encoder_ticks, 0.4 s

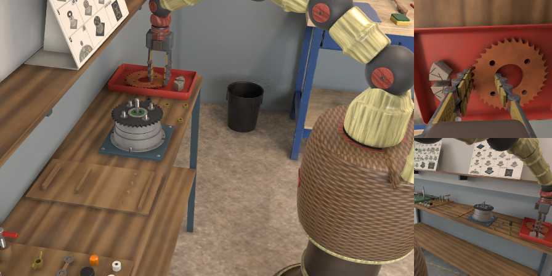R joints 32 61 14 44 2 61 -122, 707 -397 31, 3 0 -100, 100 -1 3, 45. Torso joints 246. Base. Camera 373 1166 800, 7 -84 -54, -99 -12 6
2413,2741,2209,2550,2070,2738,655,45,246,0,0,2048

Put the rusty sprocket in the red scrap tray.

2414,2741,2214,2553,2074,2724,650,35,246,0,0,2048
